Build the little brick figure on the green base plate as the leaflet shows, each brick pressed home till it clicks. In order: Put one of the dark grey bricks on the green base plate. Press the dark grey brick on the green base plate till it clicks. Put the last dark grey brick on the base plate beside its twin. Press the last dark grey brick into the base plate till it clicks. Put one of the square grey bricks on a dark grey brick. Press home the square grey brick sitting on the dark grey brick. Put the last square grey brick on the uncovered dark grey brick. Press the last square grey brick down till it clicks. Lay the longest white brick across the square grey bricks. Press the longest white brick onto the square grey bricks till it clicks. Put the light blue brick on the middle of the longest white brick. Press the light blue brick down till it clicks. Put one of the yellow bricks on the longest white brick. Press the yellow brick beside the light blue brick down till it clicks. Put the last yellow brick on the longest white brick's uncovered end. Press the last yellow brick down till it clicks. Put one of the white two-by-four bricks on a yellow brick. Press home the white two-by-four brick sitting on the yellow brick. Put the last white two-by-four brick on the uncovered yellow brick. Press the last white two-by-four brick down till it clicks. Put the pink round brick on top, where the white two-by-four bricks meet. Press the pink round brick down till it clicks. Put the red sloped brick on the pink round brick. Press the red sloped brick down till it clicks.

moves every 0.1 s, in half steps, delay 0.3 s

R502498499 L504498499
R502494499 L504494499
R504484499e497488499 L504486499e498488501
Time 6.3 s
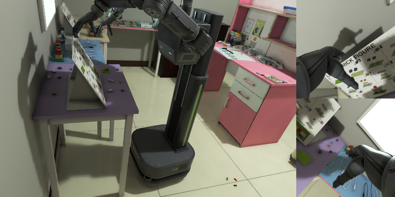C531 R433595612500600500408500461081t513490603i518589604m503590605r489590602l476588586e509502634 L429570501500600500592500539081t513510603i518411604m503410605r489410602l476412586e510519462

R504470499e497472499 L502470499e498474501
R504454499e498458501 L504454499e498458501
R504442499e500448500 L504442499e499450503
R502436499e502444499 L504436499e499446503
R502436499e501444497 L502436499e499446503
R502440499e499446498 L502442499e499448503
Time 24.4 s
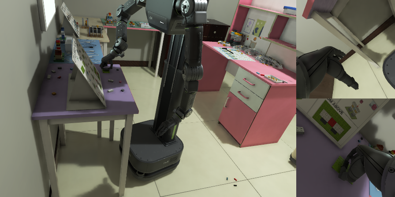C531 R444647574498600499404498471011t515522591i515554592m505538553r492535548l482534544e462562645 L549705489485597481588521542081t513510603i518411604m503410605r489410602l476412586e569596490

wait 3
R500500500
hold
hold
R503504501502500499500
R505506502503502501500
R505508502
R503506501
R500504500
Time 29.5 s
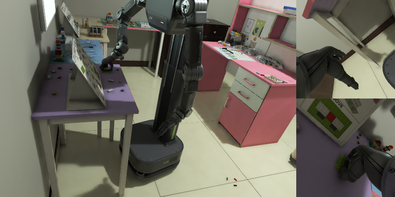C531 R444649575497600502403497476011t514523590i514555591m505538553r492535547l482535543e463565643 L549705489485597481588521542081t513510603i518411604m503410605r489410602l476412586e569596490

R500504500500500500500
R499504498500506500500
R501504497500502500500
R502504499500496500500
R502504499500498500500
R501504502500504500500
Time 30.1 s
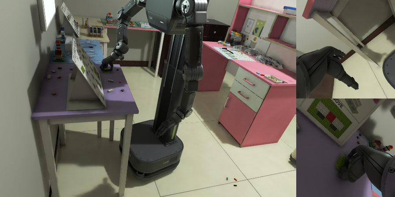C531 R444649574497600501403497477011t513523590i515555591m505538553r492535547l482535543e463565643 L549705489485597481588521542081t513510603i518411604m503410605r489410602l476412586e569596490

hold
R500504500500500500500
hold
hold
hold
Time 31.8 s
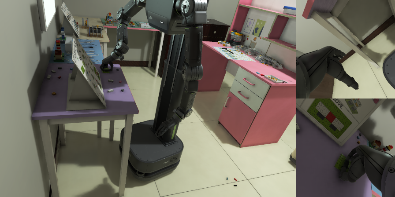C531 R444649575497600501403497476012t514522590i514555591m505538553r491536547l482535543e463565643 L549705489485597481588521542081t513510603i518411604m503410605r489410602l476412586e569596490

Rt500498500i500502500
Rt500497500i500502500
Rt499496501i499504500
Rt499492501i499508501m500499504r500500502l500499501
Rt499492501i498509501m500498506r500498505l501498504
Rt500493501i499508501m500499507r500499503l500499503
Ri499504501m500500505r500499505l500499505
Rt501501500m500501504r500499504
Rt501503500l501499503
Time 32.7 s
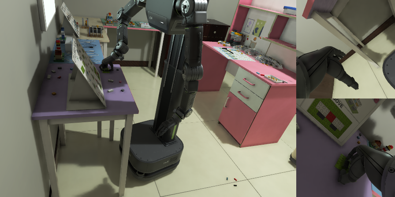C531 R444649574497600501403497476023t513514590i514563591m505536557r491535550l482534545e463565643 L549705489485597481588521542081t513510603i518411604m503410605r489410602l476412586e569596490

Rl501500501
R500500500t500502500r500500501l501500501
R500490500501500497500i500501501l500500501
R503474501500500496500
R512470504498500494500
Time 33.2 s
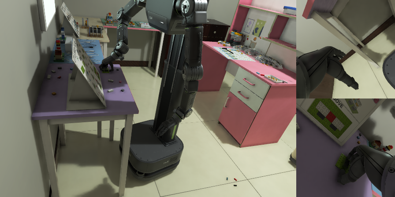C531 R444649574496600501403497476023t514515591i513564591m505537562r491534555l482533549e463565643 L549705489485597481588521542081t513510603i518411604m503410605r489410602l476412586e569596490

R530478510498500494500i500498500
R534496510
R523512508
R510522503499500498500
R503526501
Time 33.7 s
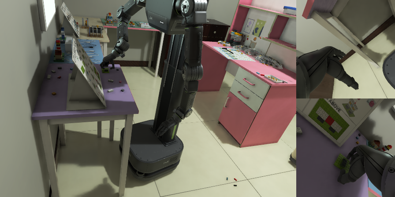C531 R448645576500600501403500476022t514516591i513564592m505537562r491534555l482533550e463562646 L549705489485597481588521542081t513510603i518411604m503410605r489410602l476412586e569596490

R503530503i500500501
R505534502
R505536502i499501504
R508536503i499502506
R508532503i499502508
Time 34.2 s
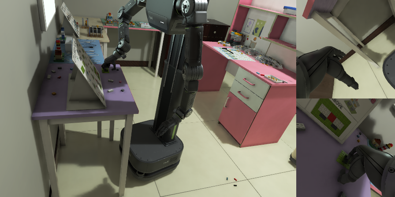C531 R448648576499600500403499476021t514516591i514562587m505537562r491534555l482533550e464564645 L549705489485597481588521542081t513510603i518411604m503410605r489410602l476412586e569596490

R510526503i499502509
R507516501i498502510
R507506501i498501511
R507494501
R507486501i499501508
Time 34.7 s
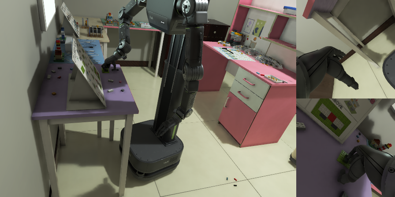C531 R448648576497600499403497476022t514516591i514564587m505537562r491534555l482533550e465564645 L549705489485597481588522542081t513510603i518411604m503410605r489410602l476412586e569596490

R505486502
R503492501
Ri500499500
Ri500499498
Ri501499496
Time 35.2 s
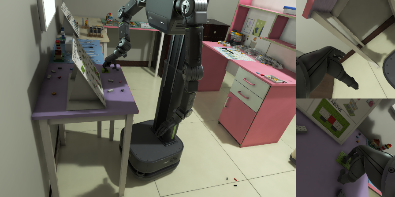C531 R449645576500600500403500476023t514516591i513564597m505537562r491534555l482533550e464562647 L549705489485597481588521542081t513510603i518411604m503410605r489410602l476412586e569596489

Ri501500496
hold
R493492503500498500500t500499500
R478476509500494500500
R453466517500492500500
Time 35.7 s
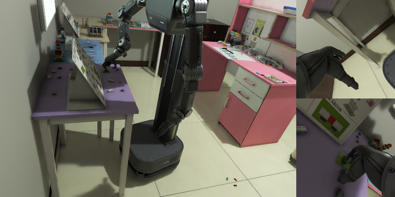C531 R449645576501600500403501476022t514516591i514563592m505537562r491534555l482533550e464562646 L549705489485597481588521542081t513510603i518411604m503410605r489410602l476412586e569596490

R425470528500492500500
R399480534
R387488535
R380492529
R379494521499500503500e475480491
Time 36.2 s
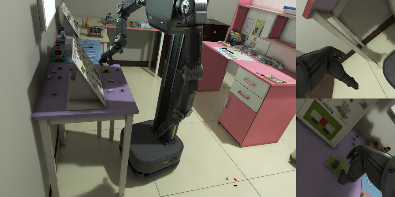C531 R438640580501600500404501472023t514515591i514563592m505537562r491534555l482533550e460554650 L549705489485597481588521542081t513510603i518411604m503410605r489410602l476412586e569596490

R379494510e472490483
R380492501
R379490495
R379484488
R381476483
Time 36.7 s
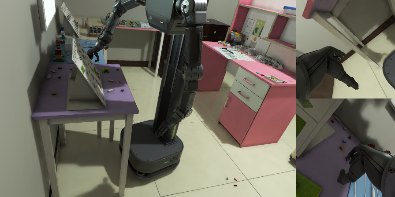C531 R412639584500600500404500471023t514515591i514563592m505537562r491534555l482533550e455549647 L549705489485597481588521542081t513510603i518411604m503410605r489410602l476412586e569596489

R384468480501498502500
R387470472
R391480460
R399500446
R411524434
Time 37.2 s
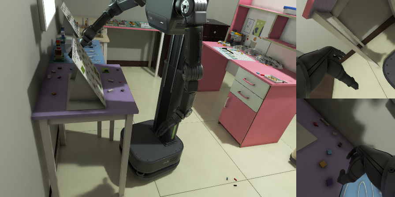C531 R386635580500600500404500471023t514515591i514563592m505537562r491534555l482533550e447552639 L549705489486597481588521542081t513510603i518411604m503410605r489410602l476412586e569596489

R432542437e466540395
R457554453e481536411
R478548472e492526437
hold
R501514497499500503500
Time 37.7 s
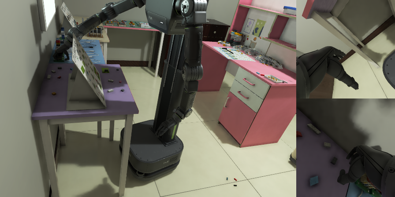C531 R368640568501600500404500470023t514515591i514563592m505537562r491534555l482533550e440559619 L549705489486597481588521542081t513510603i518411604m503410605r489410602l476412586e569596490

hold
hold
hold
R503508490501492502500
R504516483503486501500
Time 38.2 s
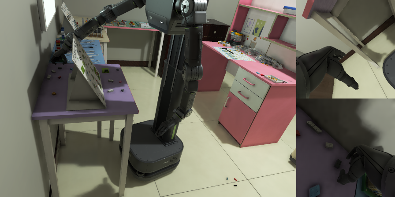C531 R367644567500600499405499470023t514515591i514563592m505537562r491534555l482533550e439561615 L549705489485597481588521542081t513510603i518411604m503410605r489410602l476412586e569596490

R503522481
R505524485
R503522492500498500500
R503518497
R503510501
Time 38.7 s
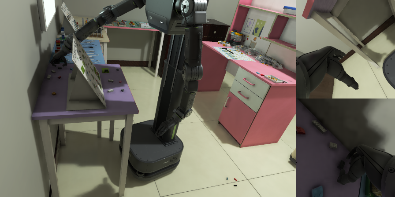C531 R367647564499600500406499465023t514515591i514563592m505537562r491534555l482533550e439563611 L549705489486597481588521542081t513510603i518411604m503410605r489410602l476412586e569596490

hold
hold
hold
R502498499
hold
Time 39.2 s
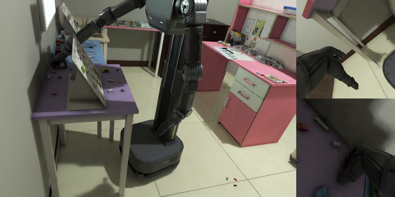C531 R368650564499600500407499464023t514515591i514563592m505537562r491534555l482533550e440564609 L549705489485597481588521542081t513510603i518411604m503410605r489410602l476412586e569596490

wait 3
Rt500505500i500495500
hold
Ri500495500
Rt501503500i501495500
Ri501495500
Rt501502500i501495500
hold
Rt499501499i500498499
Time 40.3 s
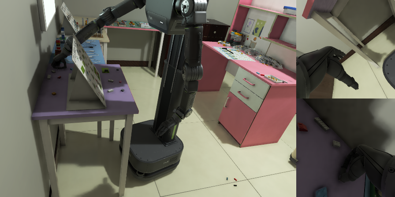C531 R368650564499600500407499464014t514520591i514557592m505537562r491534555l482533550e440564609 L549705489485597481588521542081t513510603i518411604m503410605r489410602l476412586e569596490

Rt500504498i501496497m500500497r500500498l501500498
hold
R504494499t501505498i501494498r500500497
R504490499t500504499m500500497l501500498
R509478505r500500498
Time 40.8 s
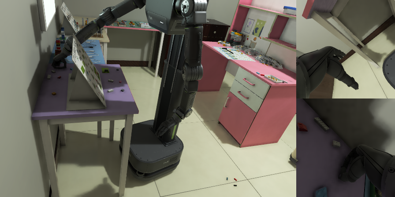C531 R367650564499600500407499464011t514522590i515554591m505537560r491534554l482533549e440564609 L549705489485597481588521542081t513510603i518411604m503410605r489410602l476412586e569596490

R519462516m500500497r500500498l500500498
R541454531
R568456550m500500498r500500498l500500498
R588466559
R604474555m500500498r500501498l500501498
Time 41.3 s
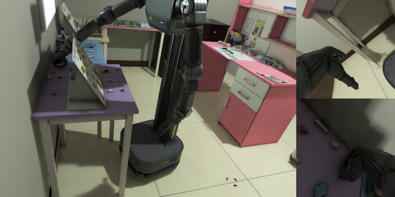C531 R370645566499600500407499464011t515522591i515554592m505537556r492534551l482533546e440562617 L549705489486597481588521542081t513510603i518411604m503410605r489410602l476412586e569596490

R613482541
R620488525500500500500
R624490513m500501499r500501498l500501499e534474558
R627488509
R625486510
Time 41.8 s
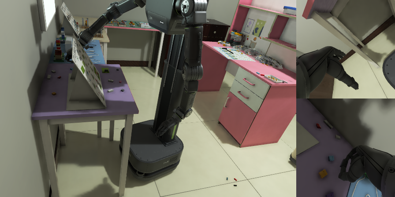C531 R391640576498600500407499464011t515522591i515554592m505537554r492534549l482534544e449556638 L549705489485597481588521542081t513510603i518411604m503410605r489410602l476412586e569596490

R626486512
R624494513
R624504515500502500500
R621520516500504500500
R615534518500508500500
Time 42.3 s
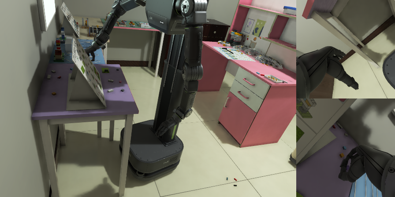C531 R417637579498600500407498464012t515522591i515554592m505538553r492535547l482535543e456551648 L549705489485597481588521542081t513510603i518411604m503410605r489410602l476412586e569596490

R597544515499510498500
R569550511499514498500
R539542506500514500500
R518526501500510500500
hold
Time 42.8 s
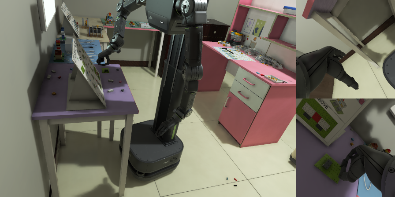C531 R439644583498600500405498470012t515522591i515554592m505538553r492535547l482535543e462555650 L549705489485597481588521542081t513510603i518411604m503410605r489410602l476412586e569596490

hold
hold
hold
R501498502494500500500
R499498503486502502500
R500500504479502502500
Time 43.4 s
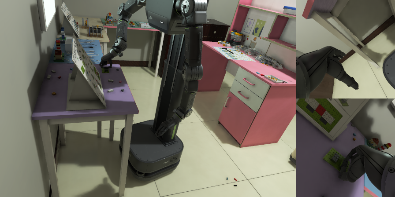C531 R441648583498600500403498474012t515522591i515554592m505538553r492535547l482535543e464558649 L549705489485597481588521542081t513510603i518411604m503410605r489410602l476412586e569596490

R500500504477502503500
R500500504484500502500
hold
hold
hold
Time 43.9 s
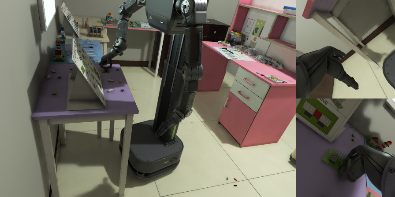C531 R441648583497599488403494476012t515522591i515554592m505538553r492535547l482535543e465556651 L549705489485597481588521542081t513510603i518411604m503410605r489410602l476412586e569596490

hold
R501504497501502497500
R502506495500502496500
R500508496500502496500
hold
R497504499
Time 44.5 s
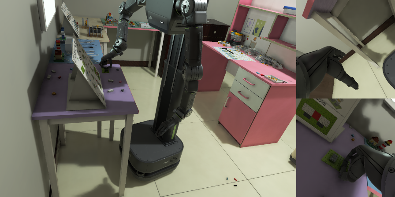C531 R441648583498599487403495476012t515522591i515554592m505538553r492535547l482535543e465556651 L549705489485597481588521542081t513510603i518411604m503410605r489410602l476412586e569596490

R497504499
hold
hold
hold
hold
